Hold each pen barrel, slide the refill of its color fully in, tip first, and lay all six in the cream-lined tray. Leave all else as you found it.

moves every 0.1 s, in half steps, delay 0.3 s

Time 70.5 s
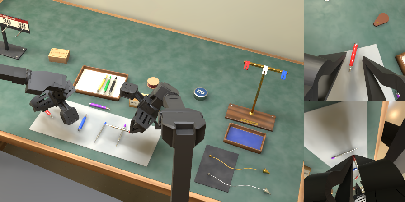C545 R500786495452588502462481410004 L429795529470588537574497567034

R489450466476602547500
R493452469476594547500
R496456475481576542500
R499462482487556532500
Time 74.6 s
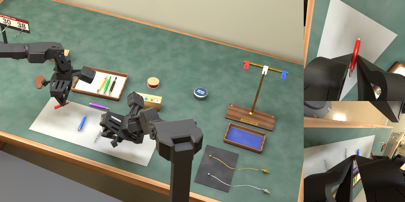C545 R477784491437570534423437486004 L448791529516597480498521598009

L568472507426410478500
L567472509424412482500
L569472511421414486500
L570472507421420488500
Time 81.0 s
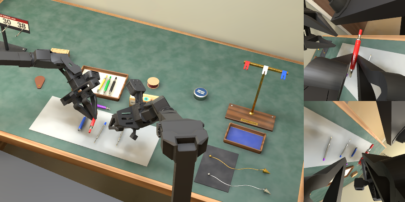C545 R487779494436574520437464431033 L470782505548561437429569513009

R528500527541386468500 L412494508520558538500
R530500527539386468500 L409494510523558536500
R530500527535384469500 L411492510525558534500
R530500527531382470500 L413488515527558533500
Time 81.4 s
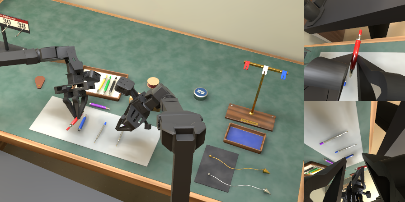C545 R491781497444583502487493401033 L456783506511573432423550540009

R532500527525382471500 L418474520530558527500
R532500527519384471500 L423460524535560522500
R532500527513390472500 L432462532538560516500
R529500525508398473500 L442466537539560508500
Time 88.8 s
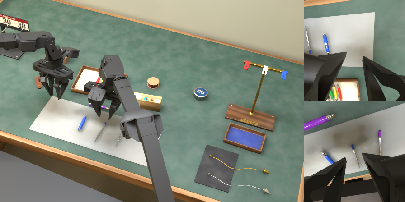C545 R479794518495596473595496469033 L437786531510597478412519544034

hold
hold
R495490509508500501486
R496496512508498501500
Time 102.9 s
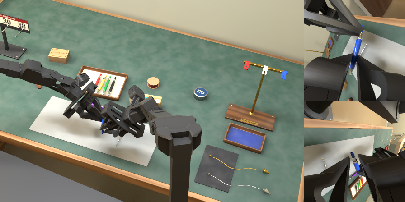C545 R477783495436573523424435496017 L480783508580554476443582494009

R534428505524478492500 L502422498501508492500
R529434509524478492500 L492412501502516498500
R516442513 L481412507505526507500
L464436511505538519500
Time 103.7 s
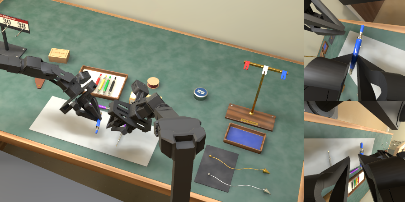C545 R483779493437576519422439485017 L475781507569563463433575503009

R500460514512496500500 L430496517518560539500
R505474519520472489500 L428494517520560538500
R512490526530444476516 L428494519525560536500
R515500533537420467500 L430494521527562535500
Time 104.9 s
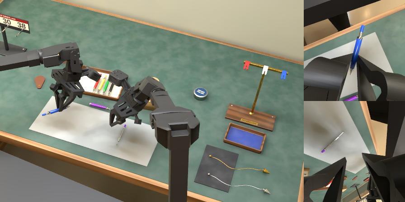C545 R487782502454589499460479411033 L442785516476594474450511586009

R514506539518386489500 L502492563508586499500
R514504539513386492500 L512492567507588497500
R515504537509384495500 L517492570505588497500
R515504537504384501500 L523494570507586497500
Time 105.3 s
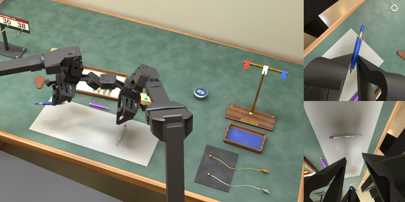C545 R490784507468594486520492402033 L438785524466594496491501600009

R515504537502386502500 L529494571507586495500
R513510532499400506500 L541474575512584488500
R512516526497416506500 L551452577517582480500
R509518518497442504500 L557442576518582474500
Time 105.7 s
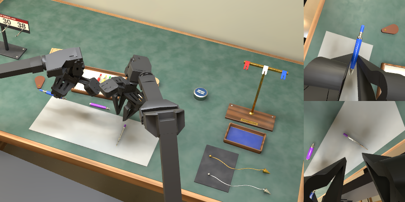C545 R493787512483595473575495434033 L440786534467594514540500592009

R506516511500464502500 L565428575519580471500
R501506508 L566426571515580468500
L564434567513580468500
R497490506 L565436565510580465500
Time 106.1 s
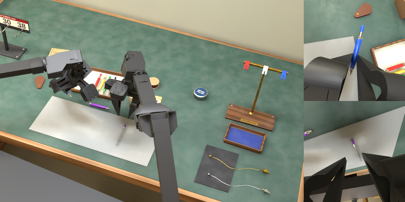C545 R495791516494594465596496473033 L446789545482594530577494563009

L565438565508578465500
L562458568503576468500
L556480567500570472500
L547494562500558476500
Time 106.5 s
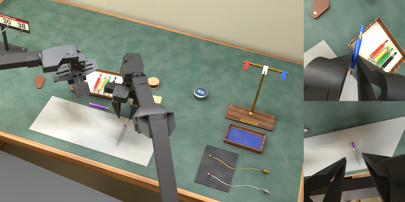C545 R496793516495593465597496477033 L455789554508593535596483522009

L539514551499544482500
L523524532498526488500
L514520516499514492500
L509506507
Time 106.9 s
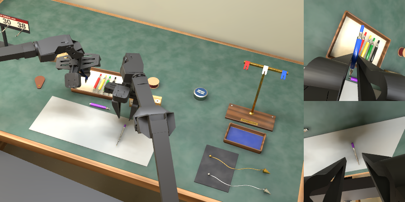C545 R496793516495593465597496477033 L463790563531591527595472485009

L505498505501502496500
hold
L501490504
hold
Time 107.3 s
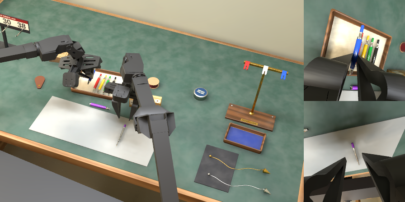C545 R496793516495593465597496477033 L465794566536590523592469477009

hold
R501500504502498500486
R506514503
R506528503500500500500
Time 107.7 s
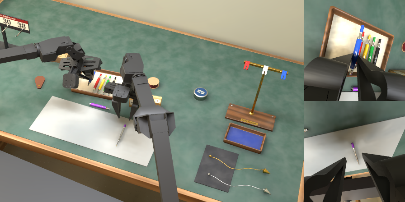C545 R496793516495593465597496477033 L465795565536591522592469477009

R506536503
R506540503
R505540505
R503532505 L503482505
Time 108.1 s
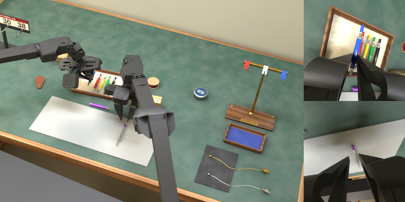C545 R496797516496593464597496478019 L465795565536591522592469477009

R504522503
hold
R502500502
R499494504504500501500
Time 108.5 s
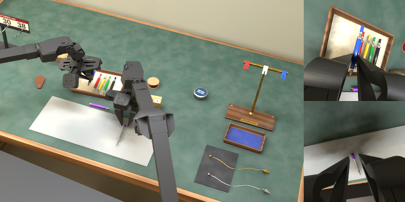C545 R496803516496593464597496478019 L465796565535591522592470477009

R499486506506500501480
R497484508
hold
R499484506
hold
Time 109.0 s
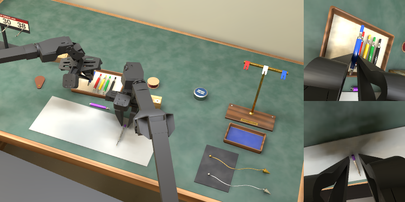C545 R496803516495593464597496478004 L465796565535591522592470477009

hold
R499480508506500501500
R496458510508500501500 L503482505
R492432511510502502500 L503486505499500496500
R488414510512510500500 L503496505496500497500
R482398509515522494500 L503506505494500497500
R474392510524546490500 L503510507494498497500
R469400505529568484500 L503508509
R465414505533588481500 L501506508498500498500
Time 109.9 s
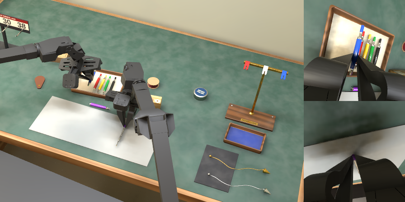C545 R496801516495593464597495475004 L464797565535591521592469477009

R461424504535600481500 L501500506
R459430504537606484500 L503486507501500496500
R457432501538608488500 L505472507503500494510
R457434501537610494500 L507468507503500494508
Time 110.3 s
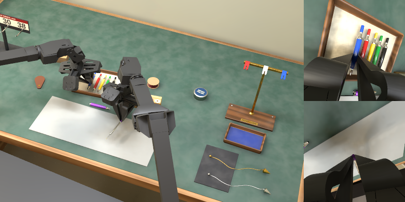C545 R492794516495597475579489439004 L464801565535592518593469479009

R457434501536610500500
R458434499538610506500
R460434500537610510500 L507464507
R460434500538610514500 L505444509503500492500
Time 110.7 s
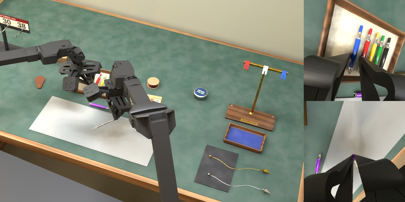C545 R486791515495600493527495404004 L464801565535592518593469479017

R460434500537610520500 L503420509504498490500
R457434501536608526500 L506396503502492486500
R457432501538608530500 L511374496497482483500
R457434501537606536500 L520366479484464475500
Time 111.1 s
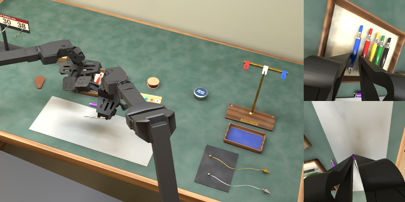C545 R481789514495599512465509407004 L464801565535592518593469478017

R455436501536604540500 L528374462470446471517
R456438499537602546500 L538390441458428469500
R456438499537596548500 L537408429450416472500
R460440500533582546500 L542414424444412471500
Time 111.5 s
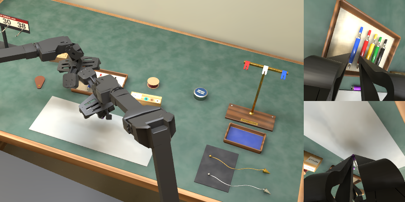C545 R475786513495595530415512448004 L463795564535592516594465493019

R466440499528564539500 L546412426444410471500
R472442500525552536500 L544432424441408477500
R476444498525546534500 L540460423440408485500
R476444498525544534500 L537474429443418487500
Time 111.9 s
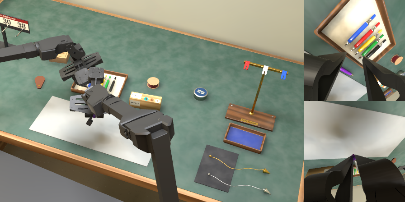C545 R469784512496588547400495501004 L468792553539592507580463546034

R476444498523544536500 L532484440451430490500
R476444498522542538500 L523492457465452492500
R476444500522542538500 L515502472479470495500
R476446500522540538500
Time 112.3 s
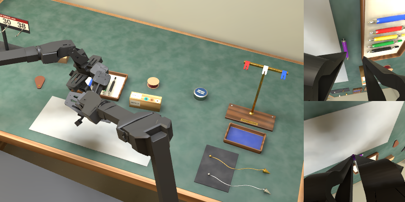C545 R466782511496583555407477528004 L473791542543590498543482588034

R476446498523538536500
R476446498522534538500
R476448498522534538500
R480464497519532533500
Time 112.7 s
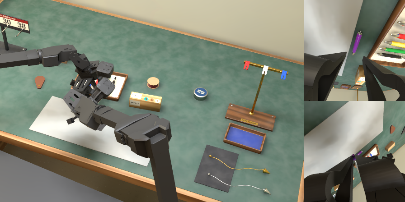C545 R464781511497578562422458548004 L474793538545589494527492596034

R486480496514528526500
R490486496509518518500
hold
hold
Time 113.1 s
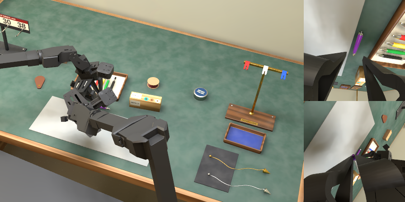C545 R461780510497572569443442558004 L474793538545589494527493596034

hold
L506492499501498496492
L506500503
L507512505
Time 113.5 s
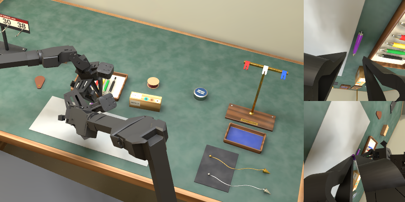C545 R460779510497570571450438560004 L474793538545589494527493596034

L507524505
L507530507
L507526509
L507518509
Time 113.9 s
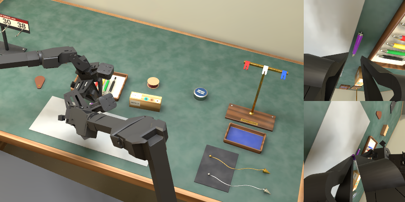C545 R460779510497570571449438560004 L475795538545589495526492596026

L507508509
L507496507501500496500
hold
L507486507501500494500
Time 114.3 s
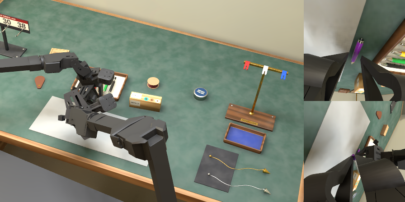C545 R460779510497570571449438560004 L475801539545589494526493596027

L509476507503500494473
L509474507
L507474507
hold
L507474505501498494500
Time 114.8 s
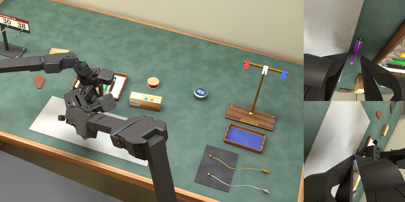C545 R460779510497570571449438560004 L475801539546589494527492596010

hold
L507470505
L509444505503500492500
R496490501 L511416506502498488500
R482488511 L513392506494490485500
R464488525504500503500 L515374510481478481500
R437492543 L518384517457460477500
R420496556 L522408528437444476500
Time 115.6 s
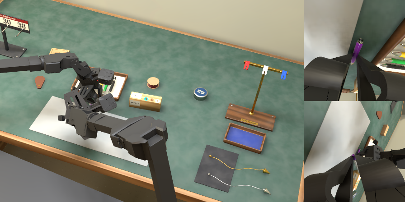C545 R460779510497570571449438560004 L475801539545589494526493596009

R429500564 L523418532421432474500
R454502564504500503500 L523426536411426476500
R486504552 L523436536404426477500
R512500542502500502500 L521438536402428479500
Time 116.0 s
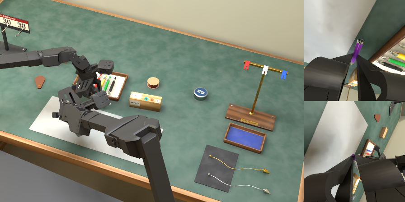C545 R452781516497570571450437560004 L476793540553583484505516599009

R519476533505500505500 L520426527412438478500
R516450529509500507500 L519410519428450479500
R507444521 L516412504452468480500
R500444516 L513414496474482482500
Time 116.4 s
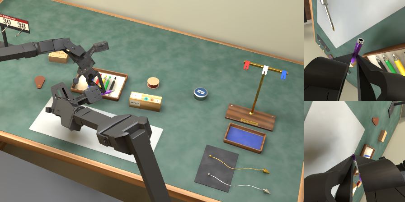C545 R450784522497571571449438560004 L479786544571564470474563573009

L511414496
hold
hold
hold
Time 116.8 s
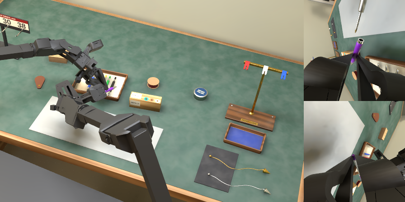C545 R452784524497571571450438560004 L480785544579552466466582546009

R492450511507502509500 L507422491504502488500
R493454509506504513500 L507424483502506488500
R493456509 L507426483
hold
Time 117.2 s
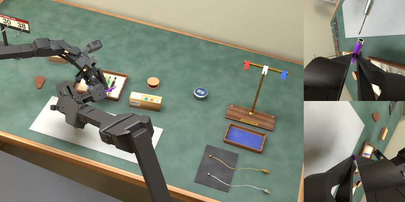C545 R452784524497571571450438560004 L480784544579551466466583545009

L507426493504504488500
hold
R495456509
hold
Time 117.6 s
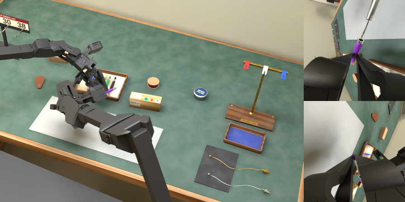C545 R452784524496571570453437561004 L480784542579550464467583544009

R491456507505500507500 L508426501
R487456506 L506426503
R487456506
R489456506507500507500 L506426503506502489500
R496458510507500505500 L504428499506504489500
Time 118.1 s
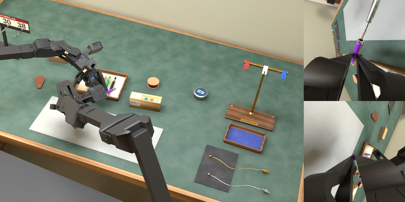C545 R452784524496571570453437562004 L480784542578550463467583544009

R504458515506502503500 L505430497
R511458518 L505430495508506489500
R519458519506504503500 L505430493
R521460521507506505500 L506430489506506489500
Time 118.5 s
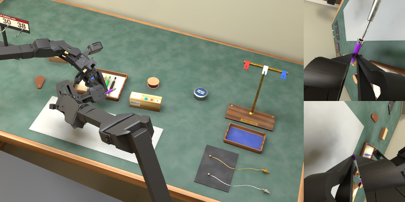C545 R451784524496571570454437562004 L480784541578550462467583544009

R529462525508508503500 L506430487506508489500
R536462528 L506430485
R542462531508508501500 L506430485504508490500
R545462533
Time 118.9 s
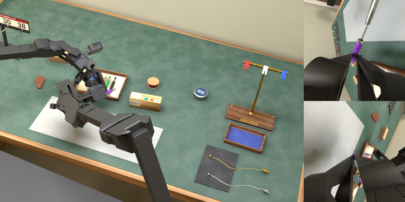C545 R452784524496572569454437562004 L480784541577551462468583546009

hold
hold
hold
R521464521506504503500 L509438497504500490500
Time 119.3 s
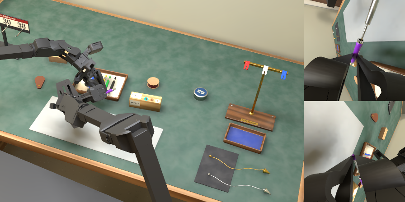C545 R451783524496572570454437562004 L480783541577550461469583546009

R498466512505500505500 L509436507504496490500
R493466509 L509436509
R493466509505500507500
R496466510505500505500 L508438503505500491500
R502468510503502505500 L506440499507502491500
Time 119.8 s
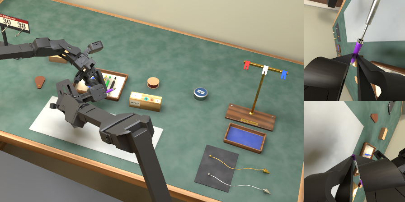C545 R452783524496572570453437562004 L480783541577550461469583546009

R510466514506504503500 L505440495507504491500
R516466517506506503500 L503440492507506491500
R518466517506506503500 L504440488505508491500
R520466517 L504440488505508491500
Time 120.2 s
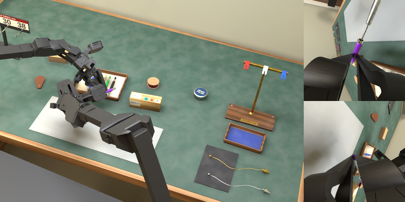C545 R452784524496572569454437563004 L480783541577550461469583546009

R521466520506504503500 L506440489
R521466520506504501500 L507440491
R516464515
L507440493
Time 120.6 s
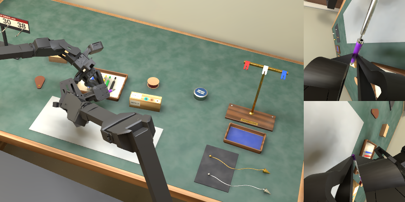C545 R455784526498572569456437564004 L479784540576551459470583547009

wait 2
R510466512 L507440495
R509468507504502501500 L507440495503500492500
L507438497
R507470507 L507436497502500490500
R505468509 L509438495504502490500
R502466510505502505500 L511438492
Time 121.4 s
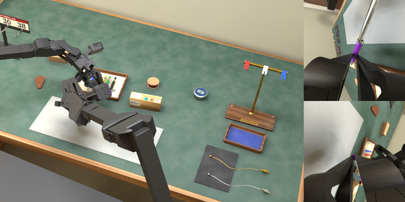C545 R456784526498572569455438564004 L479784539576551459470583547009

hold
R502466510 L511440494505502491500
R506464513508500503500 L508442499
R510464514 L506442503505502491500
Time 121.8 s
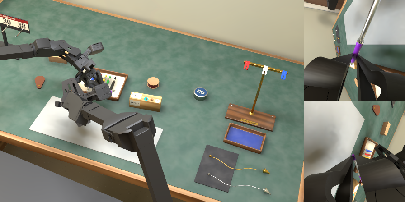C545 R456784526499573569456438565004 L479783539576551459470583547009

L504442503
R506464511
hold
hold
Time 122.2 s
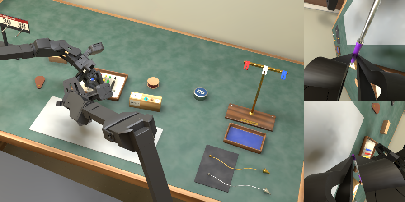C545 R457784527499572569456438565004 L479783539575551459470583547009

R504464511506500503500 L504444499505504491500
R510466514505502505500 L505444493507506491500
R522466518503506505500 L504444488507508491500
R531466519503508505500 L502444486507508491500
R537466520504508503500 L502442486507510491500
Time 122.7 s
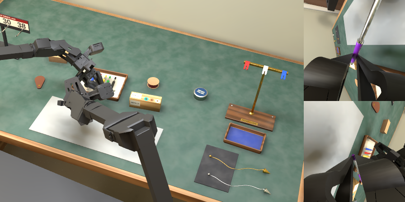C545 R458784527499573569456438565004 L479784538575551458470583548009

R539466520504508503500 L502440486505510491500
R532466517 L502440488505508491500
R522466514506506501500
R517464511 L505440493505504491500
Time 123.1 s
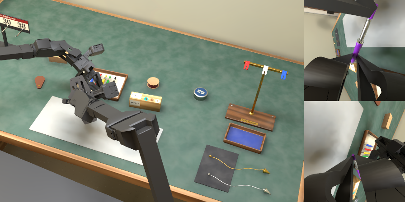C545 R463784529502573568459439568004 L478784537573552456472582550009

R515464510506504501500 L505440493505504491500
L505440493
hold
hold
